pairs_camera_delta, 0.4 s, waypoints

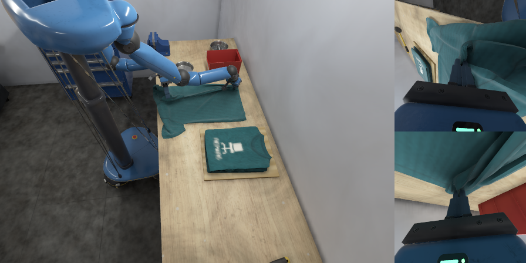R 267 -324 1560, 27 18 95, -81 -49 32, 3. L -191 -228 1443, 19 96 20, -10 -19 98, 4. Base. Camera 1991, 3 -58 -81

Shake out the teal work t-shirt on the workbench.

R: position x=+1 y=+8 z=+1 rotation rx=+0.0 ry=+0.9 rz=+1.2 grip=-2 | L: position x=+2 y=+25 z=+5 rotation rx=-0.9 ry=-0.9 rz=+2.3 grip=-4 | base forward=+0 left=+0 turn_left=+0.0
